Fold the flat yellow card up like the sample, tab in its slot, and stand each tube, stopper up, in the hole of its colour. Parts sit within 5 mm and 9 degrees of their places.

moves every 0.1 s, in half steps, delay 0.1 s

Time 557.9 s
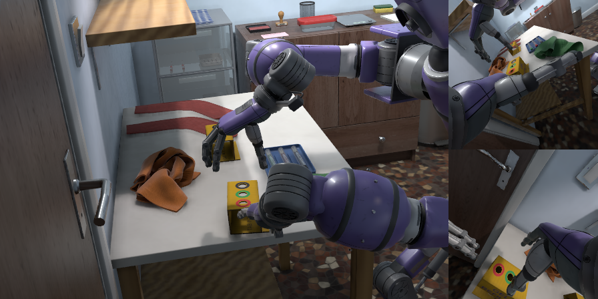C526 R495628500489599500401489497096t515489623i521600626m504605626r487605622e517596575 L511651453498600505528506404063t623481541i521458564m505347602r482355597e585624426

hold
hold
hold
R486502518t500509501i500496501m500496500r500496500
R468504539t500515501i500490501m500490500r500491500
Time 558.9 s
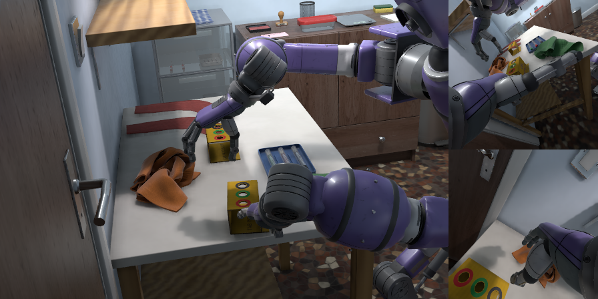C526 R479630518489599500401489497066t515507624i521588626m504589625r487590622e521599595 L511651453498600506528506404063t623481541i521458564m505347602r482355597e585623427

R432526579498494510500t499500500i500498500m500497500r500498500e528518568 L500502500
R440532572498492512500t500496500r500498500e531518565
R442536571499492514500
R442536569499492514500
R442538569499492514500
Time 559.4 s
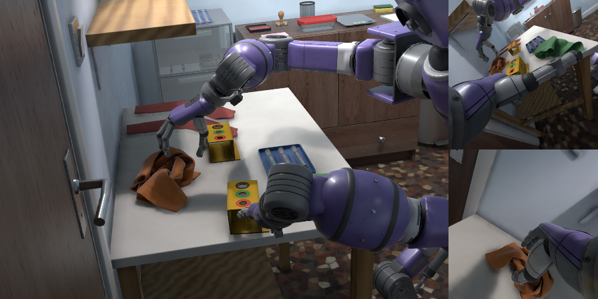C526 R463637537482598498402482491061t515510624i521585626m504586625r488586622e527603609 L511651453498600506528506404063t623481541i521458564m505347602r482355597e585624427

R450542560498492512500
R463550548498494510500
R479556525
R494560509
R500554500
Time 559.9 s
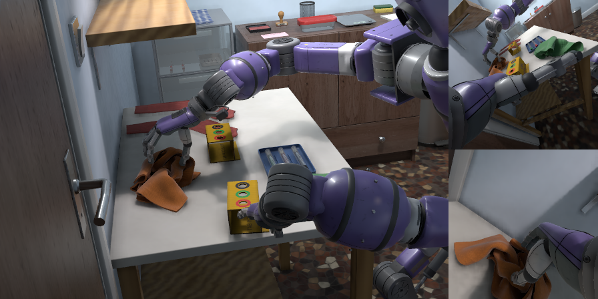C526 R451651551473596496405473486062t515508624i521585626m504586625r488586622e533609617 L511651453498600506528506404063t623481541i521458564m505347602r482355597e585624427

R500544498e498506498
R500532498
R500528500
R500528502500500500500t501498501
hold
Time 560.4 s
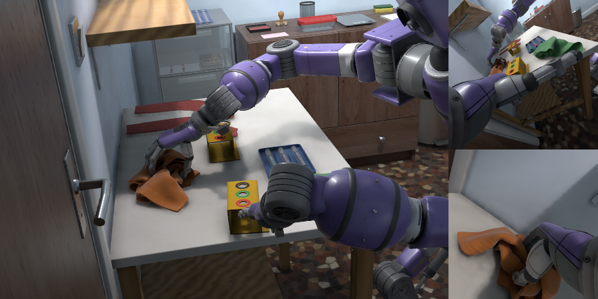C526 R452657550473596496405473486060t513510624i521585626m504586625r488586622e533610616 L511651453498600505528506404063t623481541i521458564m505347602r482355597e585624426

R497526504t502496501
Rr500500499
Rt503495501
Rt502501501i500498500m500497500r500497500
Rt502504501i500496500m500495500r500495500
Rt501504500m500495500r500495500
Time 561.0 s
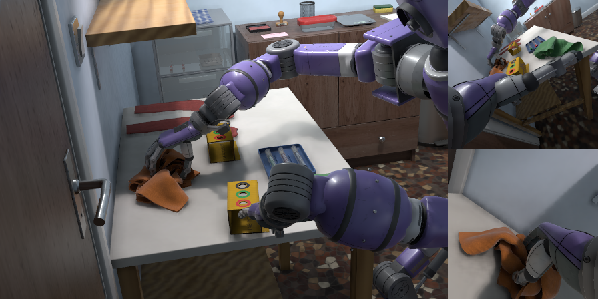C526 R452657550473596496405473486058t514511624i521585626m504585625r488585621e533610617 L511651453498600506528506404063t623481541i521458564m505347602r482355597e585624426

Ri500495500m500495500r500495500
Rt501504500i500495500m500495500r500495500
Rt501504501i500495500m500495500r500495500
Ri500495500m500495500r500495500
Ri500494500m500494500r500495500
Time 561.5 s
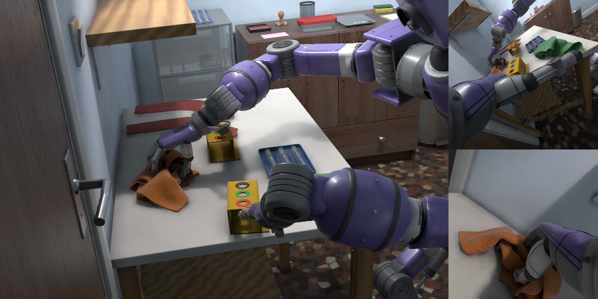C526 R452657550473596496405473486047t513516624i521578626m504578626r488579621e533610617 L511651453498600506528506404063t623481541i521458564m505347602r482355597e585624426

Rt502503501m500494500r500495500
Rt502504500i500494499m500494499r500495500
Ri500494499m500494499r500495500
Rt501504500i500494500m500494499r500495500
Rt501504500r500495500
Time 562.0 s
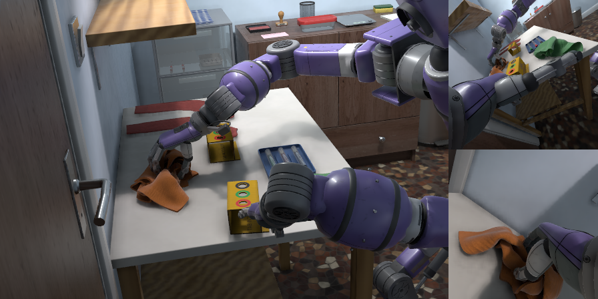C526 R452657550473596496405473486038t514518624i521571625m504572625r488573622e533610617 L511651453498600506528506404063t623481541i521458564m505347602r482355597e585624426

Rt501500500i500495500m500495500r500495500
Ri500493500m500495500r500495500
Rm500494500r500494500
Ri500493499m500494499r500494500
Ri500491499m500493499r500493499
Ri500491499m500493499r500493499
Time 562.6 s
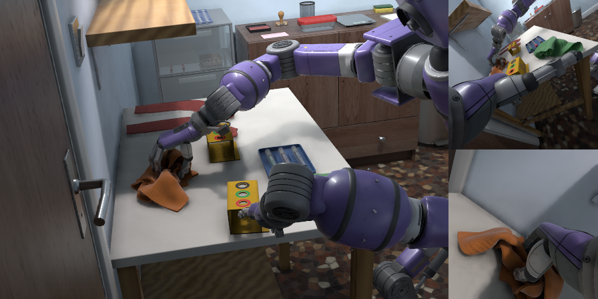C526 R452657550472596496405472486035t514517624i521566626m504568626r487568622e533610617 L511651453498600506528506404063t623481541i521458564m505347602r482355597e585624426

Rr500493499
Ri500492499m500494499r500494499
Ri500492500m500494500r501494499
Rm500494500r501493499
Ri500491499m500494500
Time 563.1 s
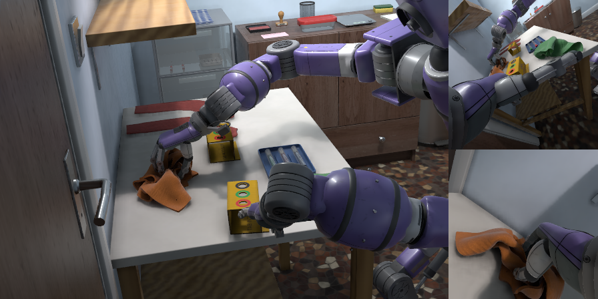C526 R452657550473596496405472486028t514517624i521559626m504562626r487563622e533610617 L511651453498600506528506404063t623481541i521458564m505347602r482355597e585624426

Ri500490498m500492499r500494499
Ri500490498m500492499r500498499
Ri500495498m501494498
Rt502519498i498487495m501493496r501497499
Rt503534492i497480491m501488494r501495498
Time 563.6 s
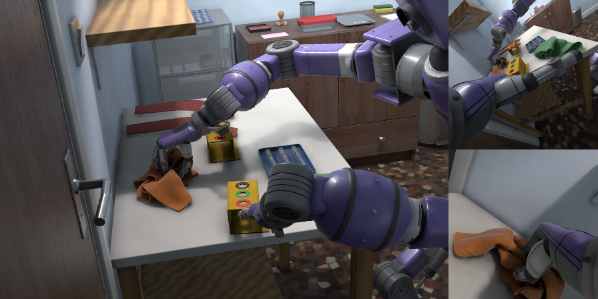C526 R451657550472596496405472486023t514516624i522551626m504557627r487560622e533610617 L511651453498600506528506404063t623481541i521458564m505347602r482355597e585624426

Rt505546484i497475487m501485492r501494498
Rt505544483i497478487m501484492
Rt506542483m502483492
Rm502483492
Rt506542482m504483493r500496498
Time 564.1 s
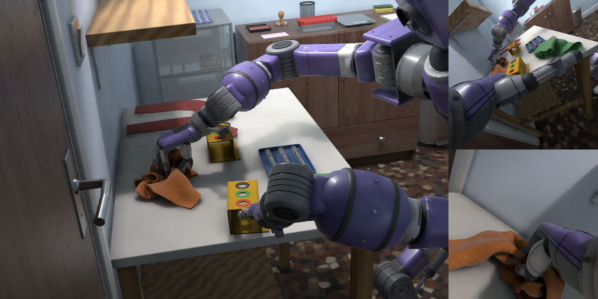C526 R451658550472596496405472486010t514525623i521546624m501554625r488558621e533610617 L511651453498600506528506404063t623481541i521458564m505347602r482355597e585624426

Rt506542482m505483493r500496499
Rt506542482m504482492
Rt506543482
Rt506543481m504482491r501496499
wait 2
Rt505543481
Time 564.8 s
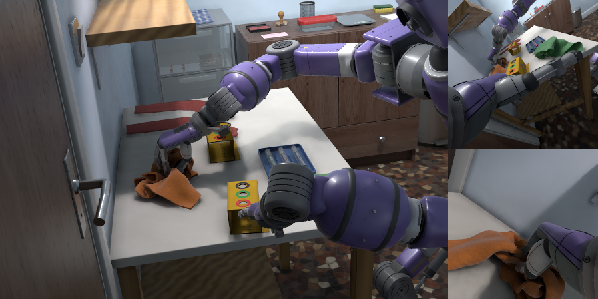C526 R451658550471596496405471486008t515526624i522548625m504552627r488555621e533610617 L511651453498600505528506404063t623481541i521458564m505347602r482355597e585624426

R500520500r500496498
R500516500
R501508496
R502490490
R506470481
R508452467
R512444456
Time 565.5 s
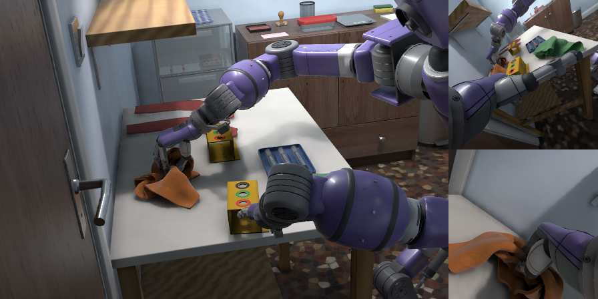C526 R452653548473596496405472486007t514527624i522548625m504550627r488553620e532609615 L511651453499600505528506404063t623481541i521458564m505347602r482355597e585624426

R515452444
R516470438
R518486426e471496450
R519502422e470498443
R517520430
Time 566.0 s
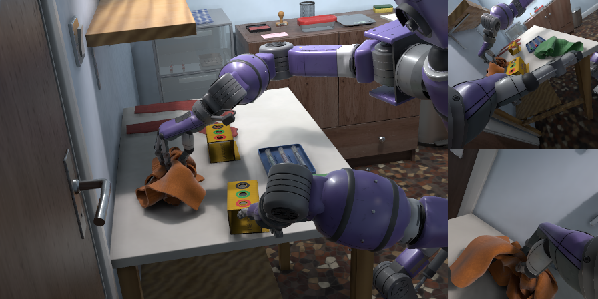C526 R456645531472596496405472486007t514527624i522548625m504550627r488553620e525608604 L511651453498600505528506404063t623481541i521458564m505347602r482355597e585623427

R515536444
R512546457
R507548471
R503542484
R501530496
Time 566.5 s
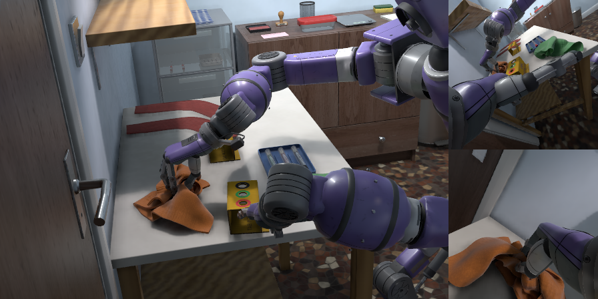C526 R459655519472596496405472486007t514527624i522548625m504550627r488553620e522613596 L511651453498600505528506404063t623481541i521458564m505347602r482355597e585624427

R502520500
hold
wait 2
Rt505542482i496476487
Rt504531489i498489494m500496496r500506502
Rt501505499i500514501m500516500r500515502
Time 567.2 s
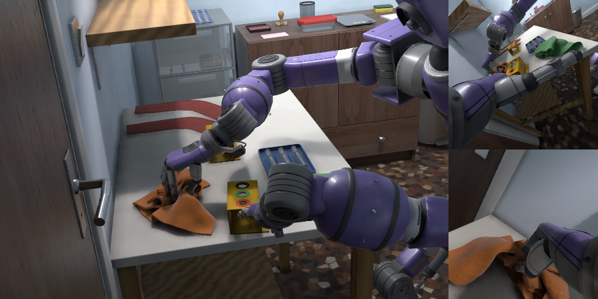C526 R459656518472596496405471486007t514527624i521549625m504550627r488553620e522614596 L511651453498600505528506404063t623481541i521458564m505347602r482355597e585624427

Rt501485501i500529501m500526500r500526502
Rt501480500i500531499m501529499r500523501
Rt501477500i499528497m501524498r500518500
Rt500484499i500515498m501518497r500510499
Rt500494500i500503500m501512498r500504500
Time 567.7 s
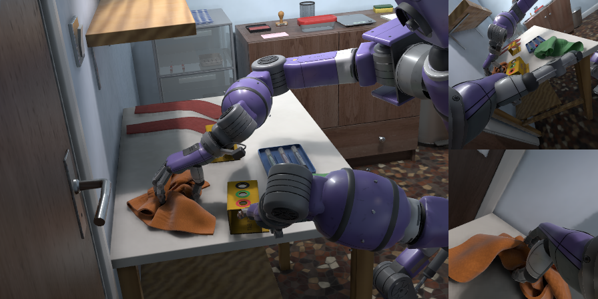C526 R459658518472596496405472486063t516507624i521586624m504585624r488583622e522614596 L511651453498600505528506404063t623481541i521458564m505347602r482355597e585624427

Rt500502500i500497501m500505499r500501500
R500496500t500505500i500496501m500496501
R500490500t500505500m499493502
R500474500e498480502
R500458500t500503500i500498500m500500501r500498500
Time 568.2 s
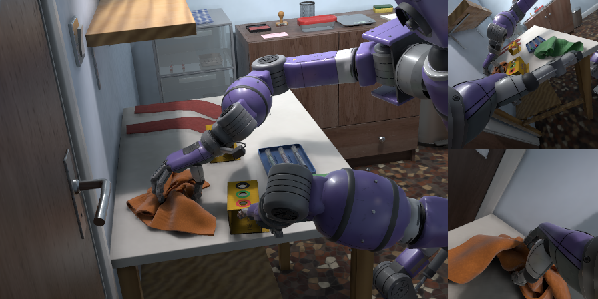C526 R459655518473596496405472486059t515510624i521583625m504585625r488584622e522612596 L511651453499600505528506404063t623481541i521458564m505347602r482355597e585624427

R500446502t500508500i500495500m500499500r500495500
R497442504t499500500i500500501m500499500r499500500
R495436513t500498500i500502500m500498500r500502500
R494438521t500496500i500503500r500503500
R494448521
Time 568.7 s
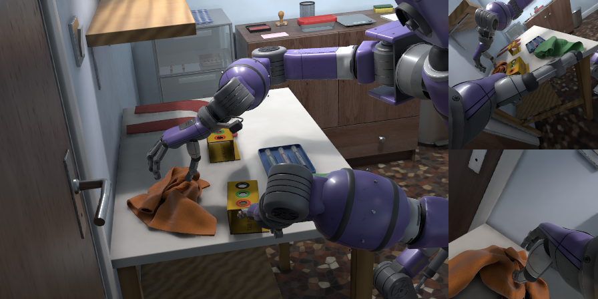C526 R459639521473596496405472486057t515511624i521583625m504583625r487583622e522606598 L511651453498600506528506404063t623481541i521458564m505347602r482355597e585624427

R495460515
R498480510
hold
R500500500
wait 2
Lt497508515i500505512m499507508r500502502
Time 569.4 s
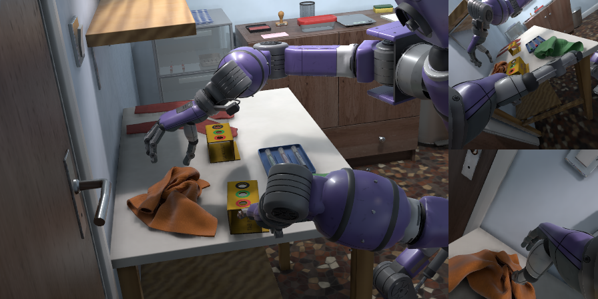C526 R458634523473596496405472486057t515511624i521583625m504583625r488583622e522604599 L511651453498600506528506404063t623481541i521458564m505347602r482355597e585624427

R500500500 Lt481521543i500499540m499547524r501520515
Lt455528563i498470559m500593508r504571519
Lt426524563i494438548m502598469r507599486
Lt411512543i494437522m502563454r507581453
Li498461501
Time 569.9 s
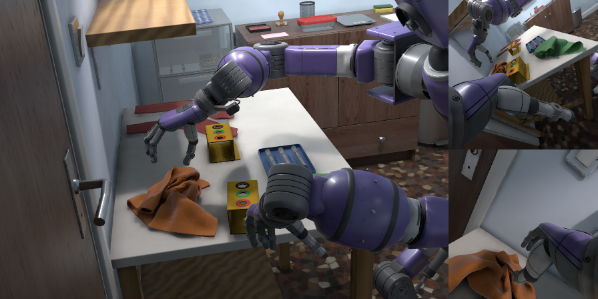C526 R458634523473596496405472486057t515511624i521583625m504583625r488583622e522604599 L511651453498600505528506404067t552513618i516410627m505453589r489454593e585624427

Li499484497
Lt489499500m501501494r500500493
R502500502 L500498502t495497500i499506501m500500495
R503498515 L502494509503494496500t497492501i499512501
R508496534 L505488519505484495500t499487501i500512501m500500498r500500499
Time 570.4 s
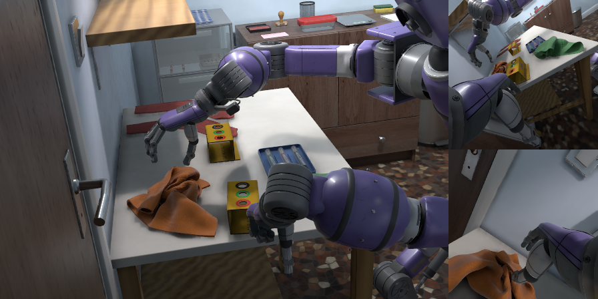C526 R458634525472596496405472486057t515511624i521583625m504583625r488583622e523604600 L511651454499600506530506405065t515509623i515402626m506456575r490460567e585624426

R515492562e528490556 L506478534509470494500t499484501e519506485
R520490587 L510466547514458490500t500487500i500508499
R525488604 L512460555519452487500t500487500i500510500
R528488609 L511460559519450487500t500487500i500511500
R526488609 L511462559519448487500t500488500i500512500
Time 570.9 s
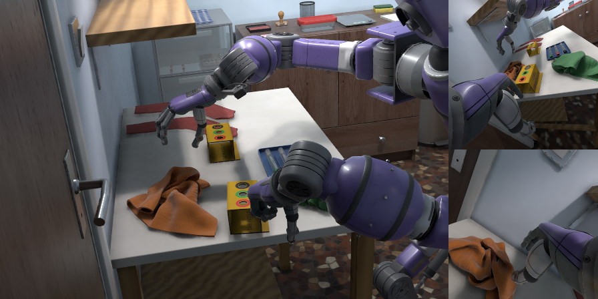C526 R463631545472596496405472486057t515511624i521583625m504583625r488583622e532603615 L513643465504598518559512420039t515490624i515416626m506457574r490460566e589626423

R524488608 L513462559519448487500t500490500i500511500
R525488604 L513466559519448487500t500491500i500512500
R522488598 L515474562519448487500t500492500i500512500
R517490572 L516488566519448485500t500491500i500506500
R510494545 L516500568519448485500t500501500i500503499e497506504
